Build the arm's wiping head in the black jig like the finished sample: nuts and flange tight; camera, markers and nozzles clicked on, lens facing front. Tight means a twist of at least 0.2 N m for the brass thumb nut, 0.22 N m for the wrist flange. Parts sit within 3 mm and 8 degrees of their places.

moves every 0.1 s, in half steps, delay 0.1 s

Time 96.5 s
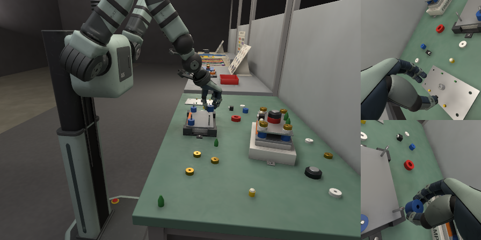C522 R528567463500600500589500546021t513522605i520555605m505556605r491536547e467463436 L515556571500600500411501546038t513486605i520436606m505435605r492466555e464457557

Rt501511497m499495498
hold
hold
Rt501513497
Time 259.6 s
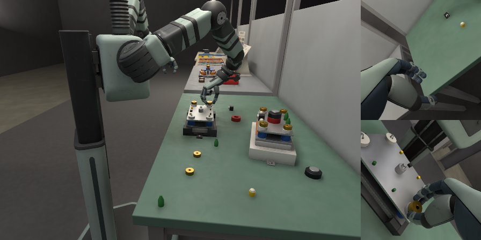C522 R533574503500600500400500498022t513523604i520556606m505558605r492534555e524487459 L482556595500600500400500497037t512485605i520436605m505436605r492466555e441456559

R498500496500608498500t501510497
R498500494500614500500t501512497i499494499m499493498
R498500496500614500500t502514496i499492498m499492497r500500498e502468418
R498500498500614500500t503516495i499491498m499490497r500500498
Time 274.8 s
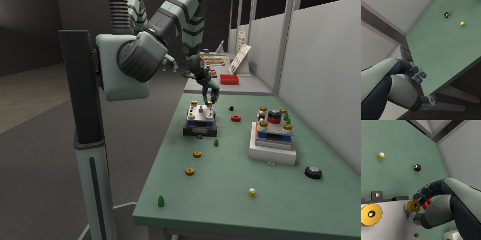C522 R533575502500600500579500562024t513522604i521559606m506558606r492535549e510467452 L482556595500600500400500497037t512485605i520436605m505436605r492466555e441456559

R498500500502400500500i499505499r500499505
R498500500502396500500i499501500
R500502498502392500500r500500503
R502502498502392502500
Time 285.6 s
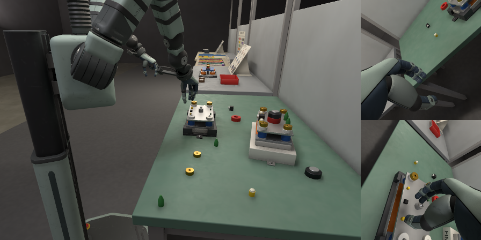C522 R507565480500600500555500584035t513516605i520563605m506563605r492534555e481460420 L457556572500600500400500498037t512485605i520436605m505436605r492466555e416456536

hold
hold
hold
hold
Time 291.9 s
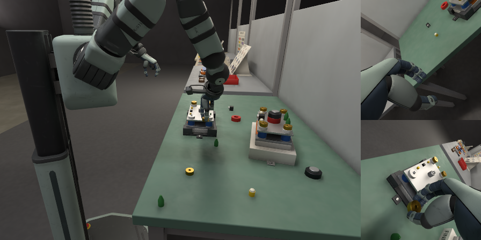C522 R522571447500600499495501600019t513523604i520555605m505555605r492535548e493472385 L457556572500600500400500498037t512485605i520436605m505436605r492466555e416456536

R524488585502492500500
R518504561502494500500
R510510533502494500500
R503506512
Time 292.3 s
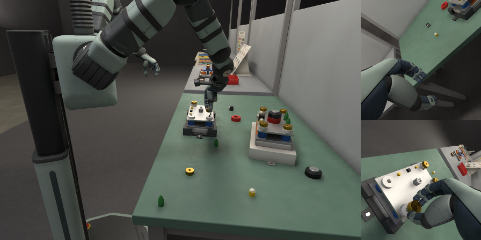C522 R528569463499600500490500600019t513523604i520555605m505555605r492536547e498474398 L457556573500600500400500498037t512485605i520436605m505436605r492466555e416456536

hold
hold
hold
hold
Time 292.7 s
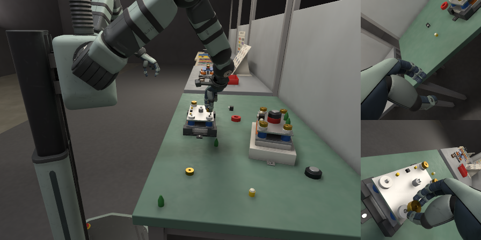C522 R528569464500600500489500599019t513523604i520555605m505555605r492536547e499475399 L457556572500600500400500498037t512485605i520436605m505436605r492466555e416456536

hold
R500502498
hold
R500500496
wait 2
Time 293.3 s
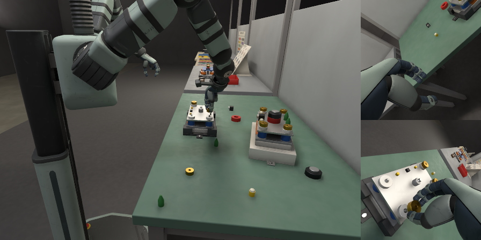C522 R528569464500600500489500599019t513523604i520555605m505555605r492536547e499475399 L457556572500600500400500498037t512485605i520436605m505436605r492466555e416456536

R498508498
R498516496
R498518496
R498516496
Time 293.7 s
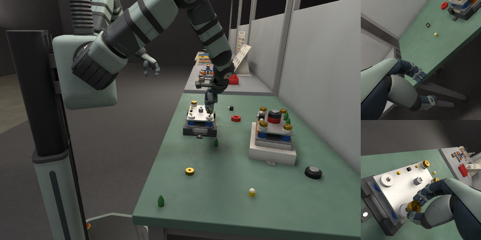C522 R528571463500600500489500599019t513523604i520555605m505555605r492536547e500476399 L457556572500600500400500498037t512485605i520436605m505436605r492466555e416456536

R498512498
R498510498
R498508498
R498506498
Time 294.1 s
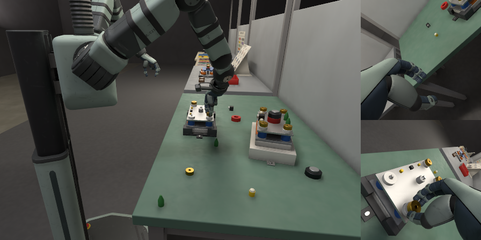C522 R528573463500600500489500599019t513523604i520555605m505555605r492536547e501477400 L457556572500600500400500498037t512485605i520436605m505436605r492466555e416456536

R498504500
hold
hold
R500504498498546500500t502519494i498491497m500493497
R498504498498592500500t502523492i498489497m500491497
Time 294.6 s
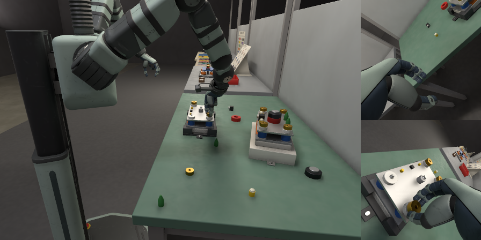C522 R528574463500600500492500600019t513523604i520555605m505555605r492536547e501477400 L457556572500600500400500498037t512485605i520436605m505436605r492466555e416456536

R498502496500614498500t502524491i498488496m500490496
R498502498500612498500e473466540
R500504498500606500500t503522492e474472564
R500504498500600500500
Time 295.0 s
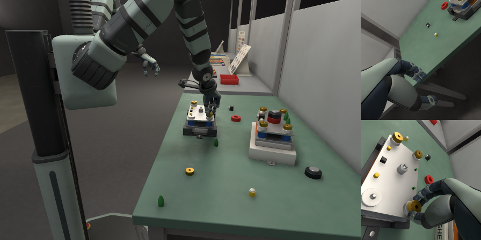C522 R528574463500600500564500577018t512524604i520555605m505555605r492536547e496471403 L457556572500600500400500497037t512485605i520436605m505436605r492466555e416456536

R500502498500578498500
R500502498500540498500t503520493i499489497m500491497
R500502498500512498500
Rt504519493i499490497
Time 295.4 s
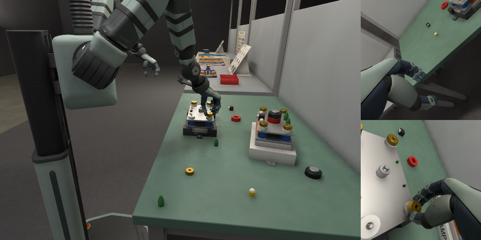C522 R528574463500600500591500542018t512524604i520554605m505555605r492536547e491467418 L457556573500600500400500498037t512485605i520436605m505436605r492466555e416456536

Rt504518494i498491497m499492497
R498502498500520500500t503517495m499492498
R498502496498554500500m499493498
R498502496498580500500
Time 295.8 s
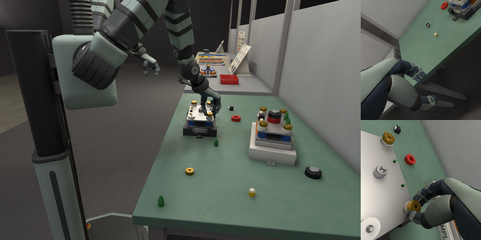C522 R528574463500600500594500533019t513523604i520555605m505554605r492536547e490467420 L457556572500600500400500498037t512485605i520436605m505436605r492466555e416456536

R498502498500590500500
R498502496500592500500
R500502496500592500500
R500502496500592498500t501508498i499495499m500497499e505540548
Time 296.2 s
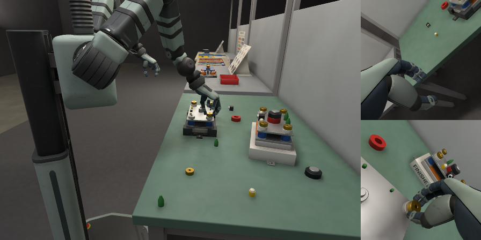C522 R528574463500600500595500470019t513523604i520555605m505554605r492536547e484470437 L457556573500600500400500498037t512485605i520436605m505436605r492466555e416456536

R500502498500590498500t500501500i500500501m500501500e524550534
R498502498500572500500t500500499i500501500
R498502496500536500500t500500499m500501500
R498502496500486500500t501500500i500501499
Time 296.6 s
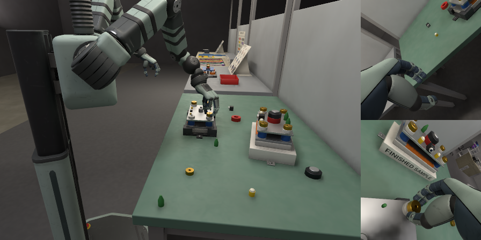C522 R528574463500600500565500424022t513522604i520556606m505556606r492536547e486478445 L457556573500600500400500498037t512485605i520436605m505436605r492466555e416456536

R498502496500432500500t500499500i500502500m500501500
R498502496502400500500t500496500i500505500m500505500
R496502494502388500500t500495500i500505500m500506500r500499504
R498502496502388502500t500496500
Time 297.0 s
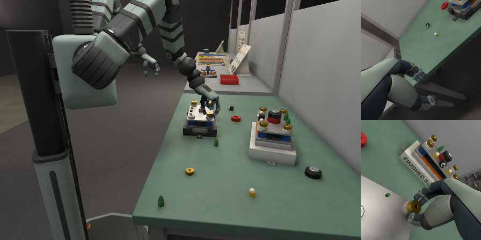C522 R528574463500600500593500464027t513519604i520559605m505559606r492536547e486473440 L456556573500600500400500498037t512485605i520436605m505436605r492466555e416456536

R500502496500392502500m501502500r500499505
R500502496500396500500r500499505e527482398
R500502496502398500500e514486415
R500500498502400500500
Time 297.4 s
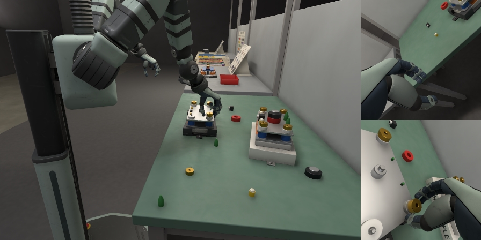C522 R527574463500600499592501539033t513516604i520562605m505562606r492534553e490468421 L457556572500600500400500498037t512485605i520436605m505436605r492466555e416456536

R502498498502400500500r500500501e532516410
R502500498502398500500
R502502496502392502500
R502504498500388502500
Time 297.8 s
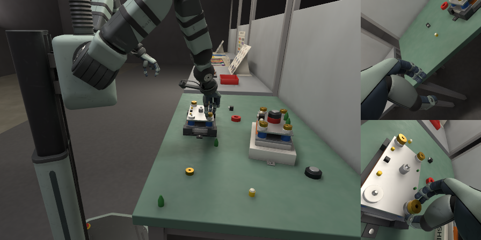C522 R528574463500600500543500590033t513516604i520562605m506562606r492534555e495470405 L457556572500600500400500498037t512485605i520436605m505436605r492466555e416456536

R502502498500386500500
R500502500500386500500
R500502498500388500500
R498502498500388500500
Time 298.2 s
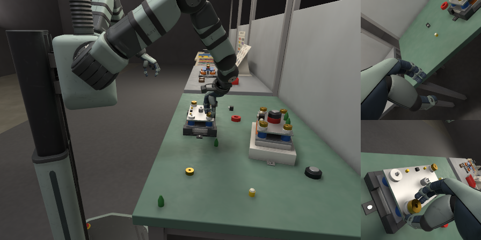C522 R528574463500600500464500593033t513516604i520562605m506562606r492534555e502478404 L457556572500600500400500498037t512485605i520436605m505436605r492466555e416456536

R498502498500388502500
R498502498500388502500t499501500i500499500m500498499
R498502498500388500500t499504500i500495500m500494499
R496502498500392500500
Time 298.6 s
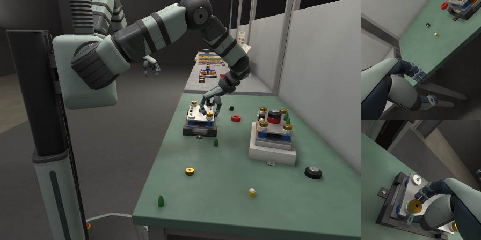C522 R529574463500600500407500538032t513517604i520562605m506561605r492534555e507488417 L457556572500600500400500498037t512485605i520436605m505436605r492466555e416456536

R496502498500428500500t500504500i500495500
Rt500504500i500495500m500502500
R498502496498496500500i500498500
Rt500503500i500501500
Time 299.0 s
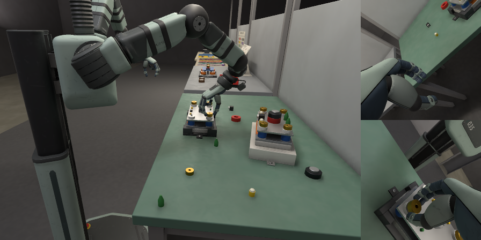C522 R528574463500600500400500496023t512521604i520556606m506558605r492534555e506493428 L457556573500600500400500498037t512485605i520436605m505436605r492466555e416456536

R500502498t500501500i500498500m500499500
R500502498500506500500t501507499i499495499m500495499r500500499
R498500498500542500500t501509497i499493498m500494498r500500497
R498500498502584500500
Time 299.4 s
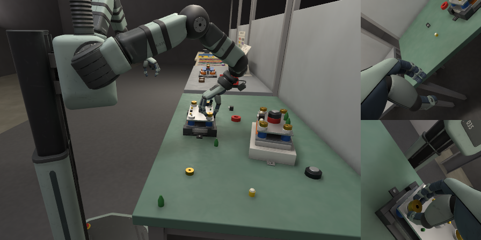C522 R528574463500600499400500500021t513524604i520556606m506558605r492534555e506493428 L457556573500600500400500498037t512485605i520436605m505436605r492466555e416456536

R500500496502608500500t501511497i499493498m499496499
R500498496500612500500t502513496i499492498m499495499r500500498
R498498498500612498500t502514496r500500498e485452423
R498500498500612498500i498491497m500494498r500500498
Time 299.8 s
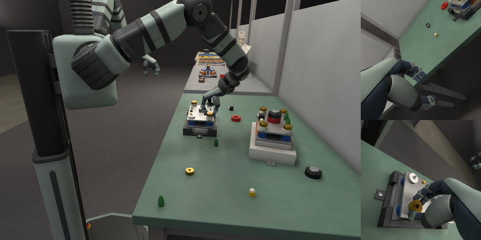C522 R528574463499600500428500569019t512525604i521555605m505557605r492534552e506486414 L457556572500600500400500498037t512485605i520436605m505436605r492466555e416456536

R498498498500612498500r500500498
R498498498500612500500t503515495i498490497m500493498r500500498
R500498498500612500500t503518494i498489497m500492497r500501498
R500498500500612498500t504520493i498488497m500491497r500501498
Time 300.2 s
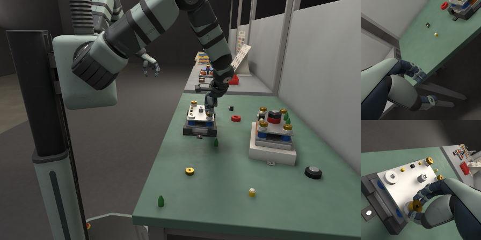C522 R528574463499600499500501600018t512525604i520555605m505557605r492534549e501477402 L457556572500600500400500498037t512485605i520436605m505436605r492466555e416456536

R498498498500610498500i498488496
R498500498500608498500i498487496r500501499e468466554
R498500500500606498500t503519493e480484560
R498500500500604498500e496504560
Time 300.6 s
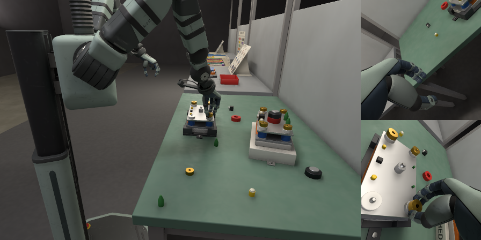C522 R528574463499600500571501570018t512525604i520555605m505556605r492535547e494469407 L457556573500600500400500498037t512485605i520436605m505436605r492466555e416456536

R498500498500604498500t503516494i498489496m500493497r500501499e501516574
R500500498500606500500t503517494m500492497
R500500498500610500500t503516494m500493497
R498498498498612498500t502511497i498492498m500496499
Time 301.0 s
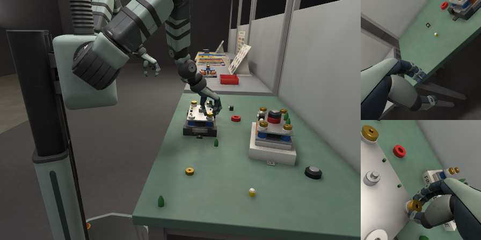C522 R528574463499600500600501503018t512525604i520555605m505556604r492536546e493471422 L457556573500600500400500498037t512485605i520436605m505436605r492466555e416456536

R498500498498614498500t501506498i499496499m500498499
R500500496500614498500t500501500i500499500m500499500e497548568
R500500496500590498500t500499500i501500500m500500499
R498500496500546500500i500501500m500501500
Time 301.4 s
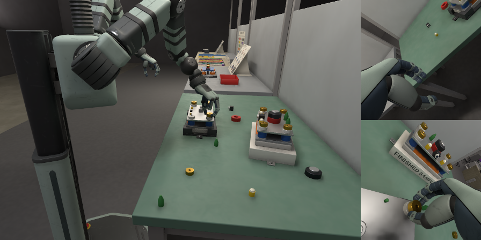C522 R528574464500600500572500430020t512523604i521556605m505557605r492536546e490478441 L457556573500600500400500498037t512485605i520436605m505436605r492466555e416456536

R498500496500488500500t501500500
R498500496500432500500t501500500i499501500m500501500
R498500496500398500500t501495500i500505500m500505500r500500501
R498502494502388502500t500494500i500505500r500499504
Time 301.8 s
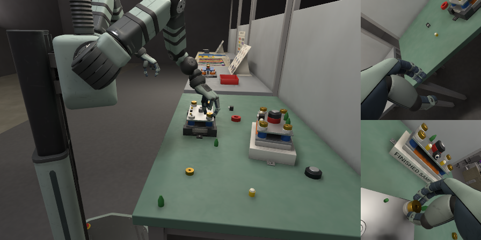C522 R528574464500600499584500446023t512522604i520557606m505558605r492536546e489478441 L457556573500600500400500498037t512485605i520436605m505436605r492466555e416456536

R498502496502390502500t500494500r500497505
R500502496502392500500t500497500r500498505
R500502498502394500500r500499505e524484390
R500502496502396500500i499500500r500500504e508484407
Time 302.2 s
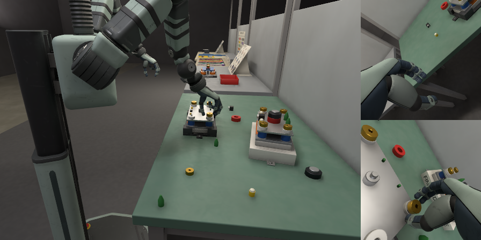C522 R528574463500600500598500522033t512516604i521562606m505563605r492534552e493471423 L457556573500600500400500498037t512485605i520436605m505436605r492466555e416456536

R500500496502398500500e499486432
R500498498500396500500e511504435
R502498500500392500500r500500501
R504502498502388502500
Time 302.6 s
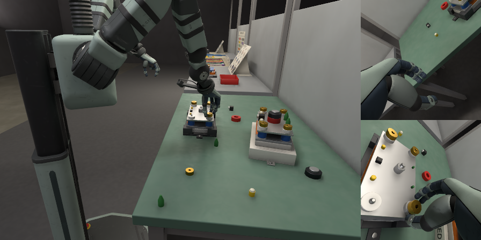C522 R527574463500600499557500582033t512516604i520562606m505563605r492534555e494469407 L457556573500600500400500498037t512485605i520436605m505436605r492466555e416456536

R504504496502386502500
R502504496500386502500
R500502498500386500500
R498502500500388500500
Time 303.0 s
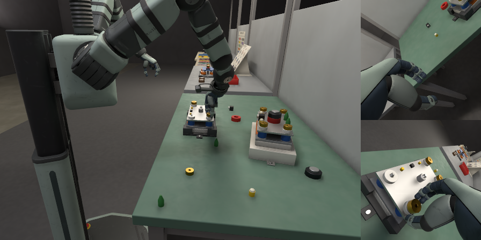C522 R528574463500600500480500598034t512516604i520562606m505563605r492534556e501477402 L457556572500600500400500498037t512485605i520436605m505436605r492466555e416456536

R498502500500388500500
R498502498500388502500
R498502498500386502500t500502501i500497500m500499501
R496502498500388500500t500504501i500494500m500495501
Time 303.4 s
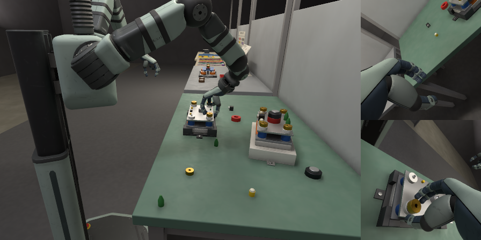C522 R529574463500600500415500553033t512516604i520562606m505563605r492534556e506485414 L457556573500600500400500498037t512485605i520436605m505436605r492466555e416456536

R496502498500398500500t500505500m500496500
R496502498498438500500t500506500i500494500m500494500
R498502498498478500500t500506500i500499500m500494500
R500500496500498500500t500504499i500497499m500498499
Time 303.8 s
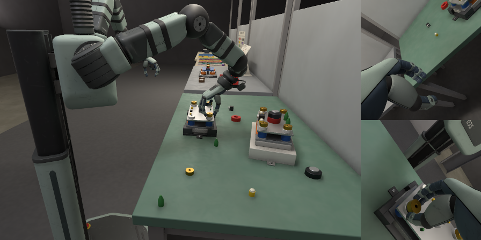C522 R528574464500600500400500497023t513521605i520557606m505557605r492534556e506493428 L457556573500600500400500498037t512485605i520436605m505436605r492466555e416456536

Rt501511497i499494498m500496498r500500498
R500502496t502515495i499491497m500495497
Rm500494497r500500497
R498502496500528500500t502514495i499491497m500493497
